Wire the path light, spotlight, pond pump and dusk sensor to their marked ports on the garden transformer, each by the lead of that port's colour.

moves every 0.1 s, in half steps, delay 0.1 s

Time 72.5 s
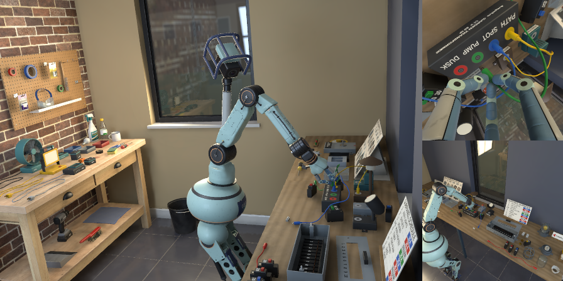C515 R631695721563577513575436517007t500483647i512502644m495500641e544583747

R501512503500500500500
hold
hold
hold
hold
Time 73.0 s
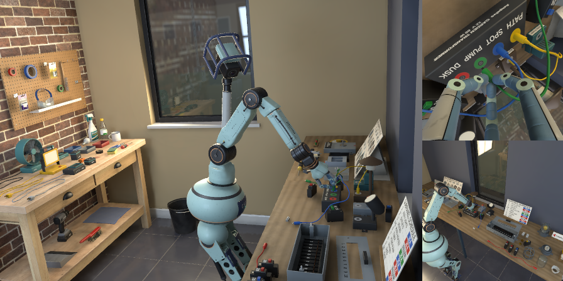C515 R631697721563577513575436516007t500483647i512502644m495500641e545584747

hold
hold
R500508504
R501516507
R502516505
R502510501
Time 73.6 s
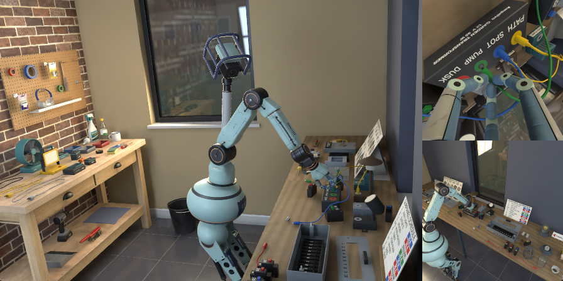C515 R631700722563577513575436516007t500483647i512502644m495500641e546585746

R504508497
R506510497
R504510497
R499510502
R497508501
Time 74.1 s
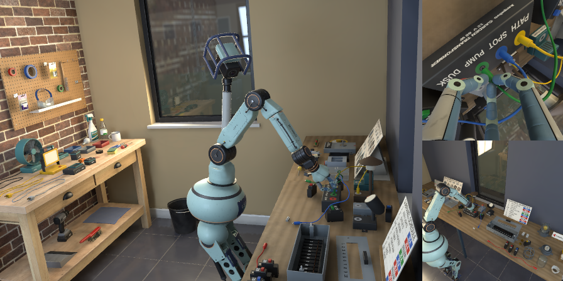C515 R632702722563577513575436516007t500483647i512502644m495501641e548586745

hold
hold
hold
R499510502499500506500
R498516504497500514500
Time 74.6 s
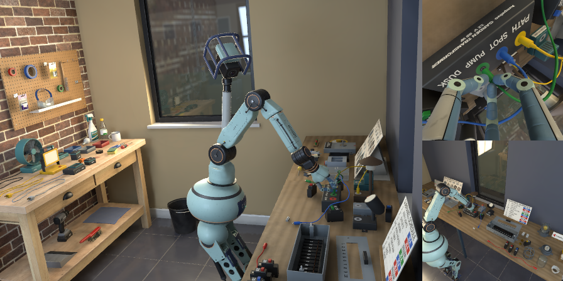C515 R632702722562577512576437517007t500483647i512503644m495502641e548586746

R496518503497500519500
R497520501497500519500m510495493
R500524500498500515500i486494493m510493493
R500528500498500512500i486494493m510493493
R500534500m511492493
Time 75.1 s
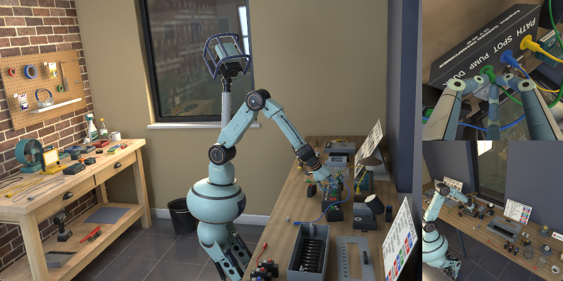C515 R631704722552585510583447518010t500483647i512507645m495506641e550587747

R499536502i489495495
hold
hold
hold
R507518504
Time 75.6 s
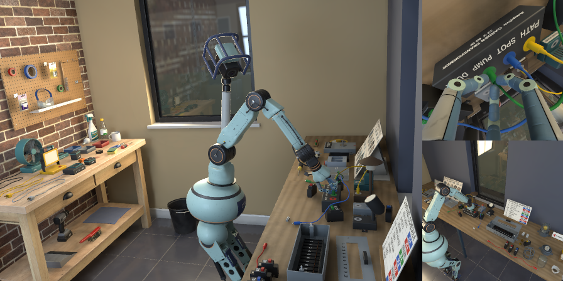C515 R631705722552585510583447518011t500483647i513508645m495507640e550587746

R507506504
R508498502
R505492503
R504492502i489499496m511497494
R502492501i489501496
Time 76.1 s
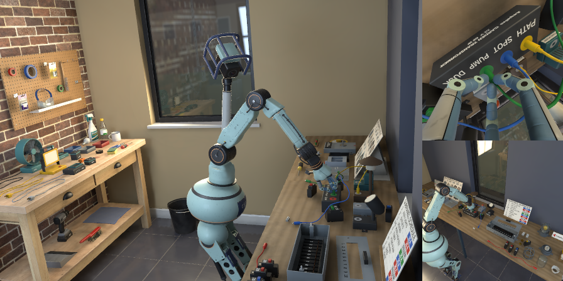C515 R632703722550586510584449518007t500483647i512502645m495501641e549586747

Ri490501497m512500494
R500494500i491501497m511499494
Ri491500497
hold
Ri503506502m489509506
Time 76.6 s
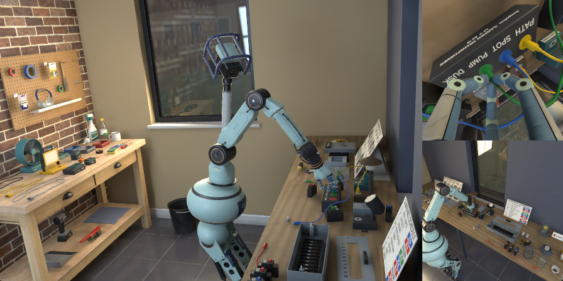C515 R632702722550586510584449519006t500483647i512501645m496500641e549586748

Ri504507502m487510507
Ri504508502m485512508
R498498499i502505501m493505503
R496494500i500501500m500500499
R489486499
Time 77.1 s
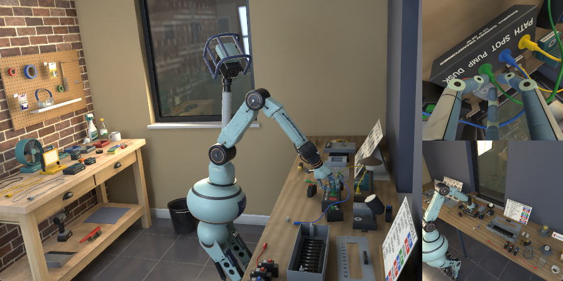C515 R632701722550586510584449519020t500483647i516509647m483510648e548585748

R484474496m503498499
R472456493i499499500
R463440493
R456428492
R455426491
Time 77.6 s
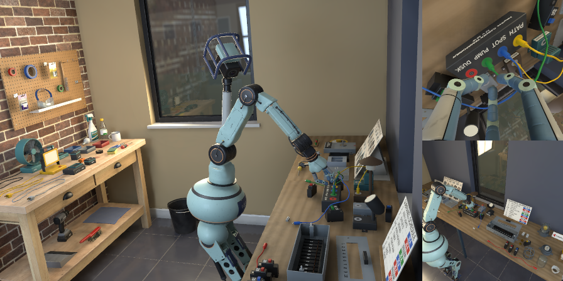C515 R624688721551586510584448518017t500483647i515508647m486509647e538578752

R472454493501500503500
R492486498
hold
hold
R483490514504504500500
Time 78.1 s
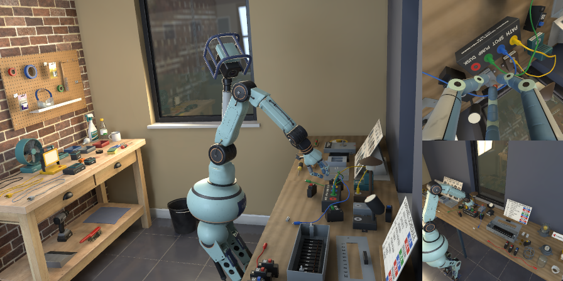C515 R620682720550586510584449518017t500483647i515508647m486509647e533575755

R469480531510508503500
R474478563521510507500
R490484593532510513500
R505492608539512521500
R516498612542514528500
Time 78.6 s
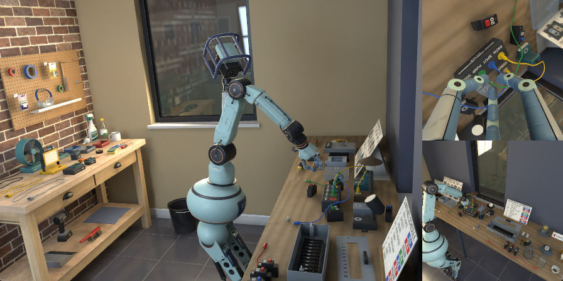C515 R616677739543587525590456499017t500483647i515508647m486509647e528572760

R521500610542516535500
R522500613541518541500
R522502613537518548500
R523504611533518552500
R525510612524516556500
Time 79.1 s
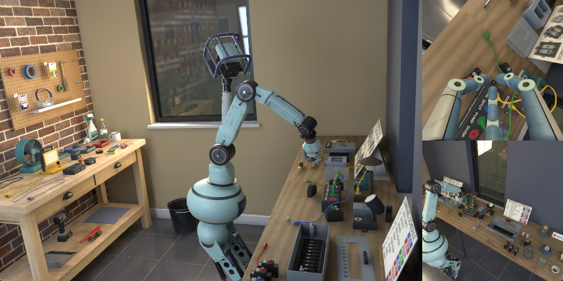C515 R621677770515585550597499474017t500483647i515508647m486509647e541578761

R524518609517516560500
R522540601511516563500
R520562589503516565500
R517586569495518563500
R511600550489518560500
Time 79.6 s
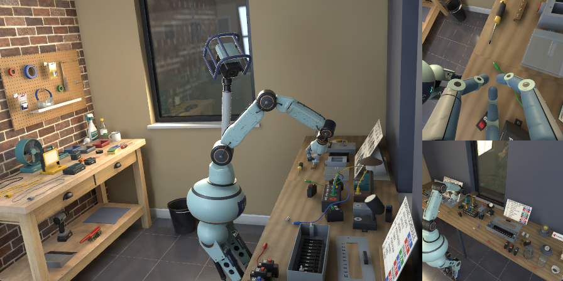C515 R625690796473578556575553461017t500483647i515508647m486509647e567597767

R507608533488518555500
R505606521487516548500
R501586514491510529500
R501562510495504513500
R500530504
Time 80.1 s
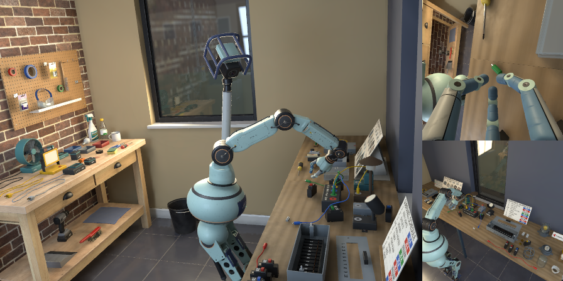C515 R626714802452569553547572449017t500483647i515508647m486509647e584622770

hold
hold
hold
R494512511500504500500
R489524519
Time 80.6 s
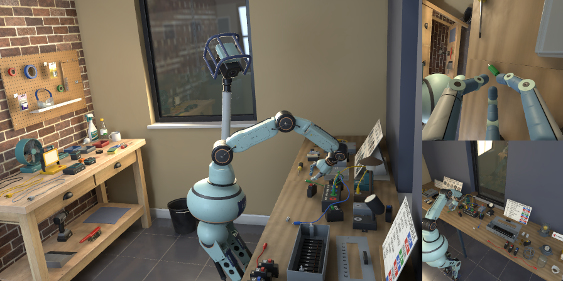C515 R625718803452569554546572448017t500483647i515508647m486509647e584622770

R488526518500504500500
R491524513500502500500
R492520507
R495516504
R498510504
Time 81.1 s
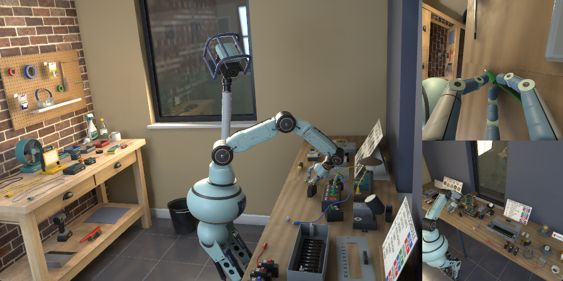C515 R623723806453569554545572447017t500483647i515508647m486509647e585624771

R499508502
R500506500i500501500
hold
Ri500503500m499502501
Ri500504500m499503501
Ri490496498m510496498
Ri484493491m516493491
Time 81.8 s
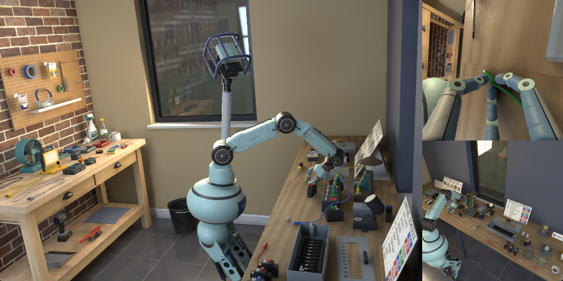C515 R623724806453569554545572447014t500483647i513506646m487506646e585625771

Rm514493491
Ri488496492m512495492
Ri489499494m511499494
Ri490500495
hold
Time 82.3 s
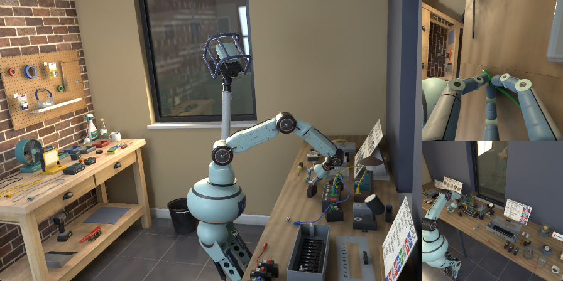C515 R622724806453569554545572447008t500483647i509502644m491502644e585625772

hold
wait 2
R504476497497500496500
R509448496492498493500
R513418493480494482500
R517400494466490470500
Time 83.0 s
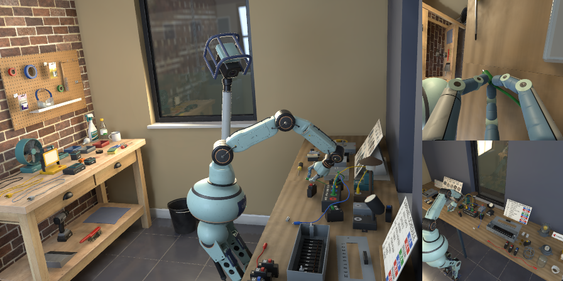C515 R624717805455574551549568445008t500483647i509502644m491503644e581615773

R520390493458488461500
R521396491457488458500
R529402484457488453500
R540416477458490452500
R556430469459494450500
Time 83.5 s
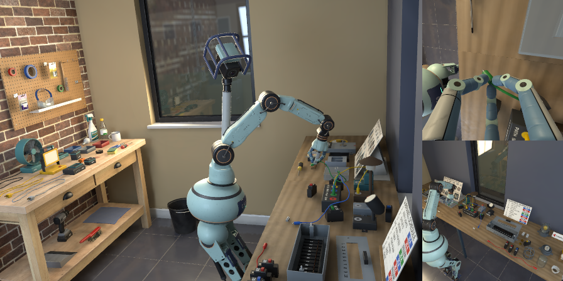C515 R631690801486598513573519434008t500483647i509502644m491503644e561590781

R570448461461496451500
R582468451463494452500
R592484446467494452500
R594502445471492457500
R593518447476490461500
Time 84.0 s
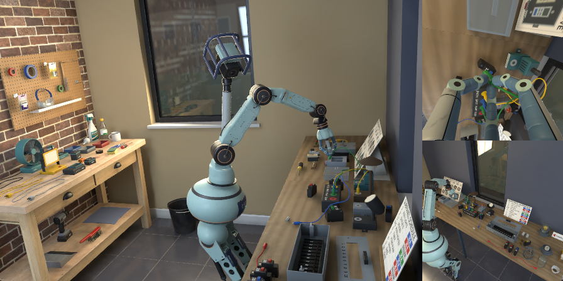C515 R653680787530593481572465441008t500483647i509502644m491503644e557587782

R590540449479490468500
R581560453483490477500
R563582464487490486500
R546596475492490493500
R532586483
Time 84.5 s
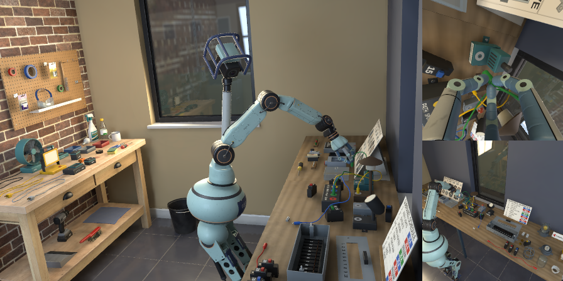C515 R675694776551581471567441455008t500483647i509502644m491503644e570600781

R517562489
R508534493
R502512496
hold
hold
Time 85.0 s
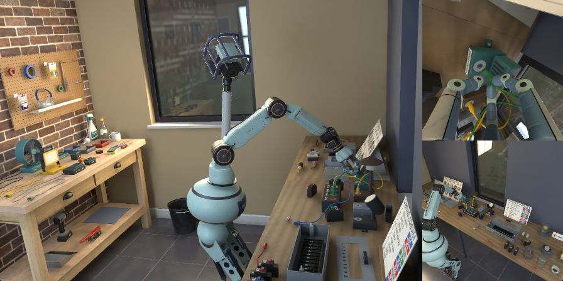C515 R678704774552580472568441456008t500483647i509502644m491503644e574605781

hold
hold
R500506500
R500510500
R501512503
R501510503
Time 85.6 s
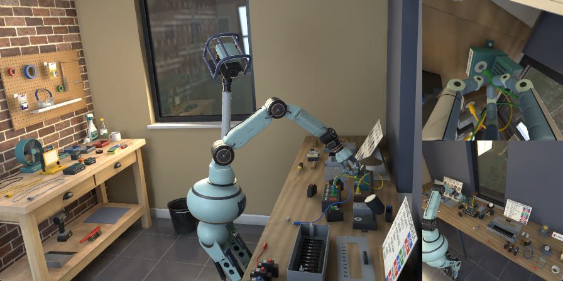C515 R678706774552580472568441456008t500483647i509502644m491503644e575606781

R500508500
R501508498
R502510496
R503508495
R500510496
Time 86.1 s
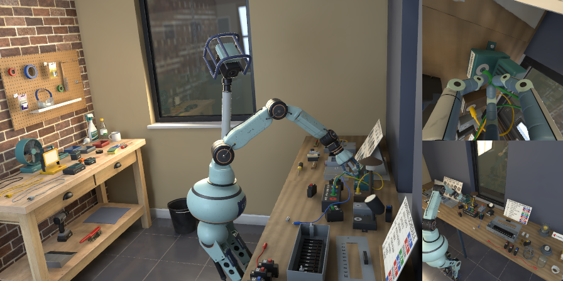C515 R679708774552580472568441456008t500483647i509502644m491503644e576607781

R497510501
hold
R499504502
hold
hold
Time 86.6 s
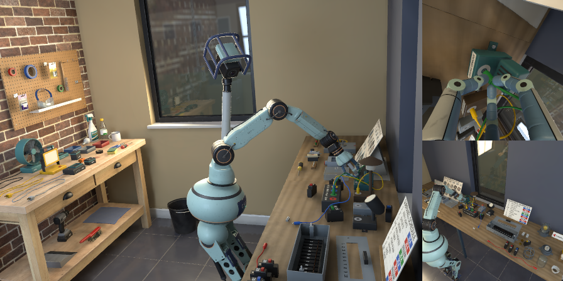C515 R678710773552580472567440456008t500483647i509503644m491504644e576608781

R500504500500500500500
R500506500501500503500
R499512502503500506500
R499516502504500509500
R500518500506500510500
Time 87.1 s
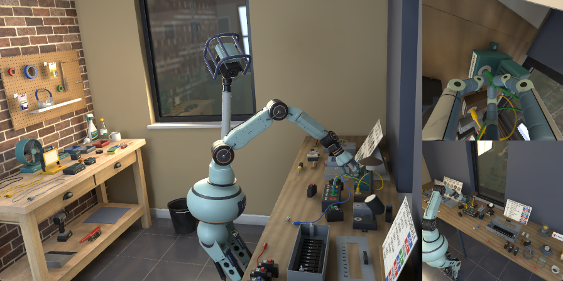C515 R678711774550582473569443456009t500483647i510504644m491505644e577609781

R500520500506500510500
R497522501504500509500
R497524501
R497528501
R500530500m508495496
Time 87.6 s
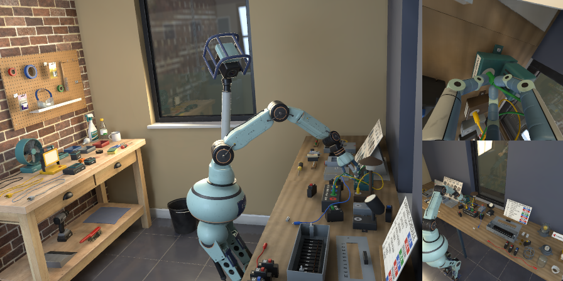C515 R678712774546585475572448454011t500483647i510507644m491508644e578610780

Ri491495496
hold
R501528498
hold
R501522498
R502510496
R504500497
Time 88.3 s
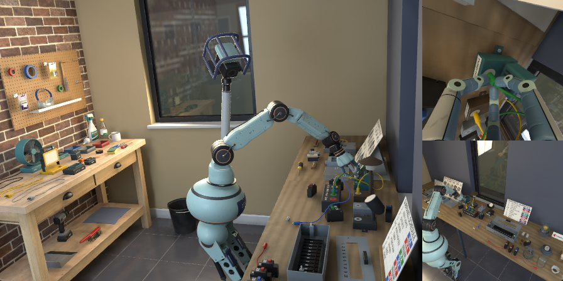C515 R678712774546585475572447454012t500483647i510508644m491509644e578610780

R504494497
R501492498i491497496m509496496
R501492498i491499496m508498496
R501492498m507499497
R500494500i492499497
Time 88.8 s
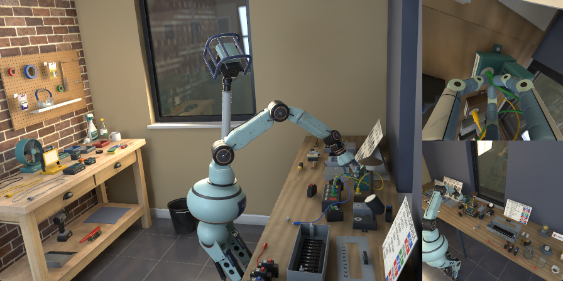C515 R678711774545586475572449454008t500483647i510503644m491504644e578610780

Ri493499497m506499497
hold
hold
Ri506507503m494505503
Ri507508503m493506504
R497494501i507509503m492507504
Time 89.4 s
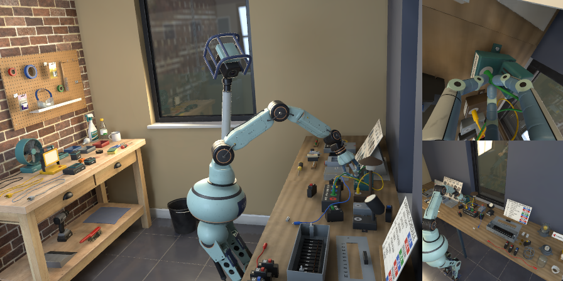C515 R679710774545586475572449454011t500483647i511505645m489505645e577609780

R495494502i503503501m497503501
R491486504i500499500m500500499
R486474508
R476456514
R467440518i499499500
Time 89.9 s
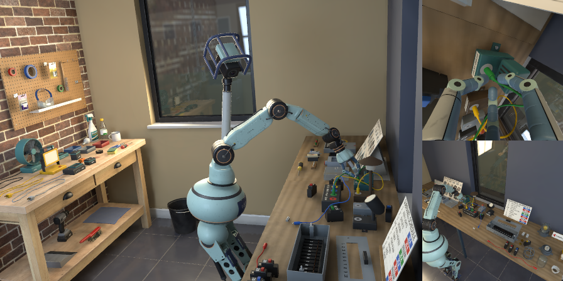C515 R676706775545586475572449454018t500483647i515509647m485509646e574604781

R461428522
R459426521
R474454513
R493486505
hold
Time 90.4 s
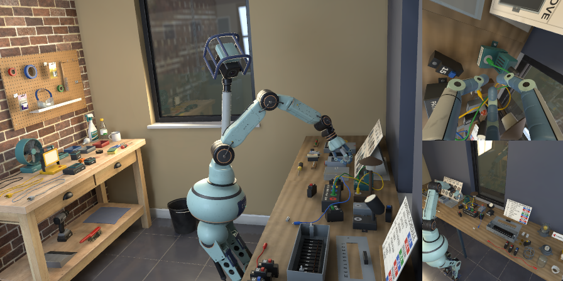C515 R667690780545586476572448454017t500483647i514508647m485509646e565593781

hold
R476490507501500503500
R451476514502500508500
R424462517505502512500
R404458513505504516500
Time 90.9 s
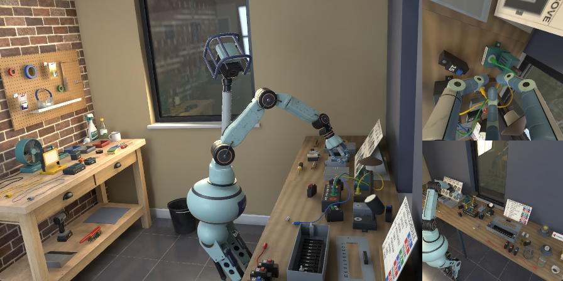C515 R661686782542588476574452453017t500483647i514508647m485509646e558587781

R395460492507510520500
R395466467510516524500
R404478438512524527500
R415488419513532530500
R426494407518536530500
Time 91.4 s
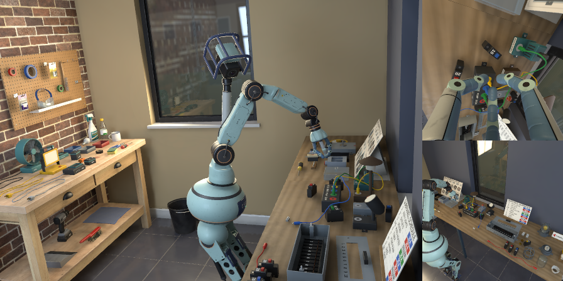C515 R633678774521596480574471439017t500483647i514508647m485509646e543577775

R431498398522540530500
R432500392526542528500
R432502392529544525500
R432502392535546524500
R431502393537546520500
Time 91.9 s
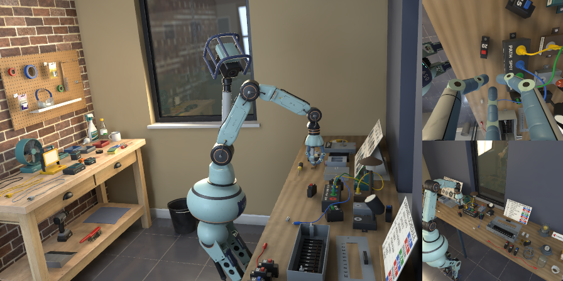C515 R613677747492600503548506412017t500483647i514508647m485509646e542578762

R431502393537544516500
R428504394540546511500
R428502394541546504500
R427504396538544501500
R425508397539542496500
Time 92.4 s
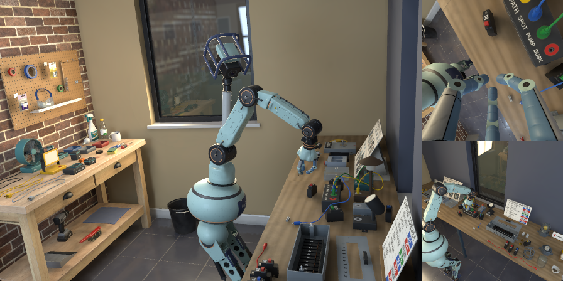C515 R594677719494590544506544410017t500483647i514508647m485509646e540583742

R425512399536542493500
R428526403532540492500
R435540416529534493500
R451548441521522495500
R471546466510510499500
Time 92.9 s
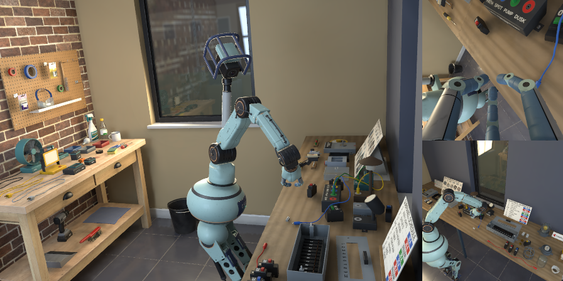C515 R576683694520571567481570431017t500483647i514508647m485509646e532594718

R486528488
hold
hold
R500500500
hold
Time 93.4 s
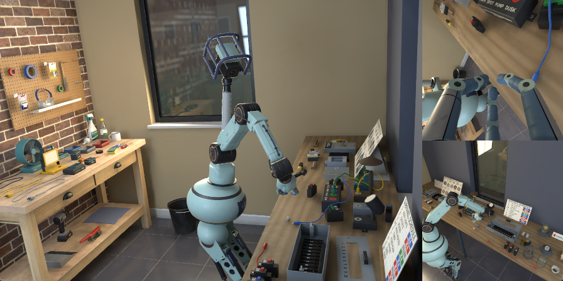C515 R573688692521569569480572434017t500483647i514508647m485509646e532596716

B499498500
B498494500
B497490500
B497486501
B496482501
B494478500
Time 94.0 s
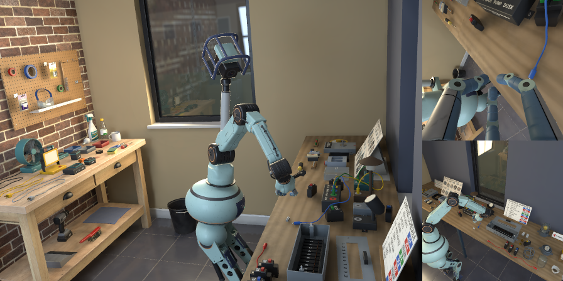C515 R570688688521570569480572433017t500483647i514508647m485509646e529596711

B493475500
B493472501
B492470501
B492467501
B491465501
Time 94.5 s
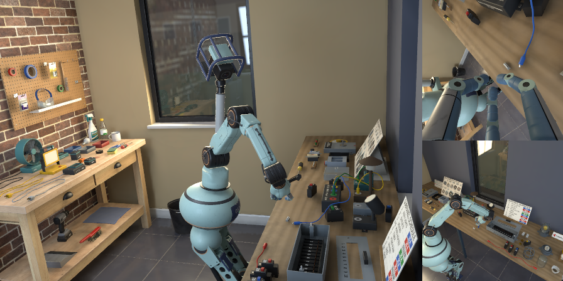C515 R562688675521570569480572433017t500483647i514508647m485509646e520596697

B491463501
B491463501
B490462501
B490463501
B490463501
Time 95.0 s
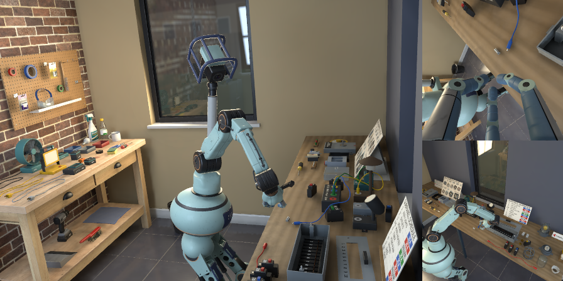C515 R551688658521570569480572433017t500483647i514508647m485509646e508596680

B491464501
B491465501
B492466500
B492469500
B492471501
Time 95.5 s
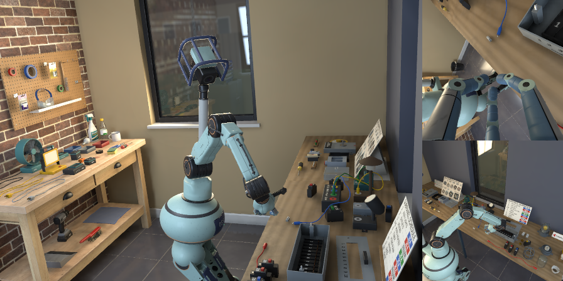C515 R540688641521570569480572433017t500483647i514508647m485509646e498596664

B493474501
B494477501
B495481500
B496485500
B498489500
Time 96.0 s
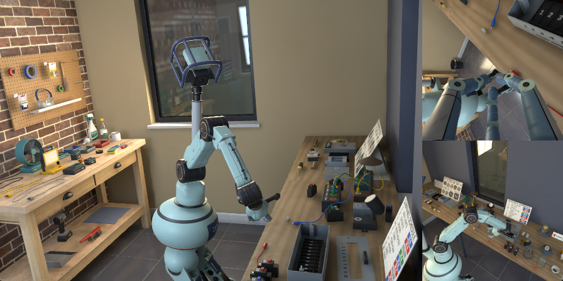C515 R532688630521569569480572433017t500483647i514508647m485509646e491596654

B499492500
hold
hold
hold
hold
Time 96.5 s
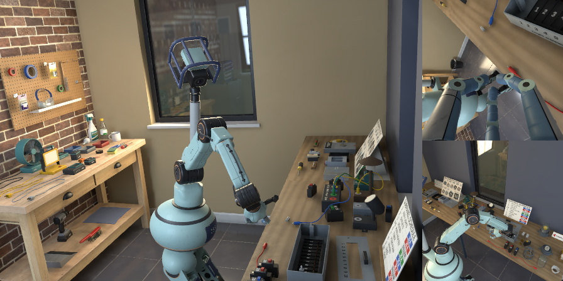C515 R531688628521570569480572433017t500483647i514508647m485509646e490596652

hold
R495506484
R493514467500502500500
R491522450
R489526441500502500500
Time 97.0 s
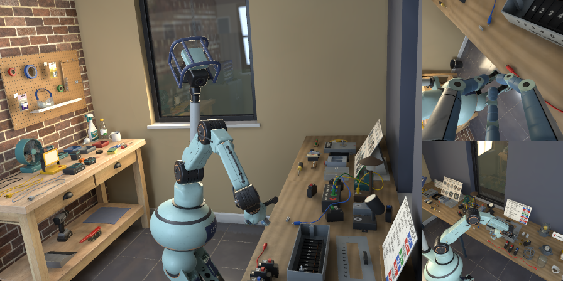C515 R530690623521569569480572433017t500483647i514508647m485509646e490601647

R490524449
R491516463
R495508481
hold
hold
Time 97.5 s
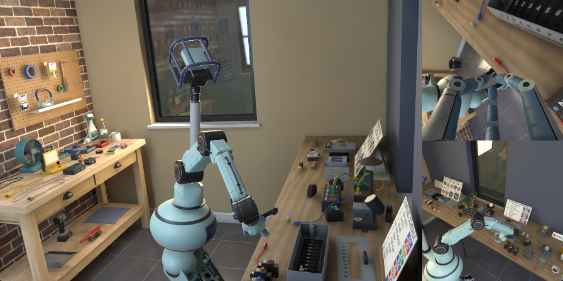C515 R528695613522569569480572434017t500483647i514508647m485509646e489608641

hold
hold
R506522515502500501500
R510548531
R516572545500502500500
R518582554498502499500
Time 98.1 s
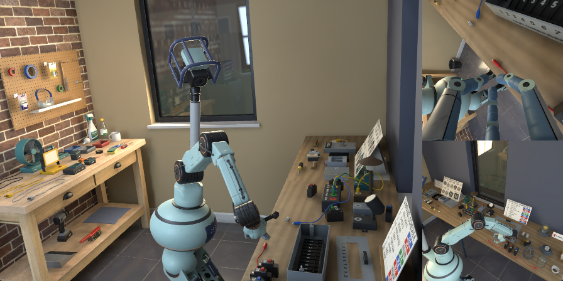C515 R530704619522569569479572434017t500483647i514508647m485509646e491609641

R514572549
R510554535
R505530519
hold
hold
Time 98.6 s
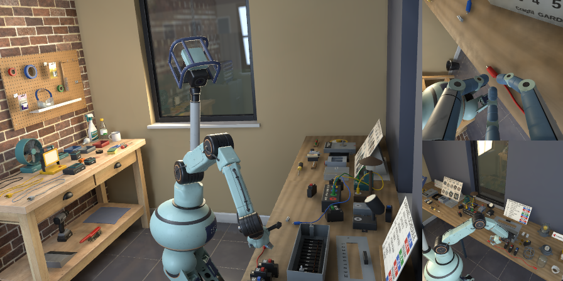C515 R533716627522569569479572434017t500483647i514508647m485509646e495612642

hold
R502512513500502500500
R504524523
R504526523
R505524516
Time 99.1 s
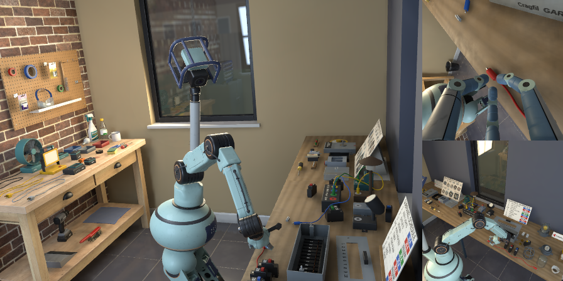C515 R533720631523569568478572434017t500483647i514508647m485509646e496612642

R503520511
R503516506
R501510503
R500508500
hold
